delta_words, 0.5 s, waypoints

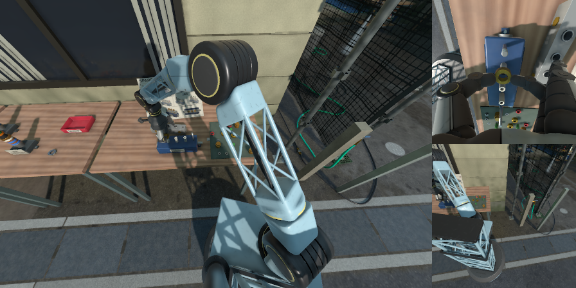R -302 682 541, 0 100 -1, -6 1 100, 27, tips 0 -28 158, 30 103 173, 0 22 160, -30 99 175. Base. Camera 1626, 0 82 57, 100 0 0

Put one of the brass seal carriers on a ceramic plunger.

R left 1 down 3 tipaway 0 close 15t500510495i500506496m500484492r500500500 B500500500
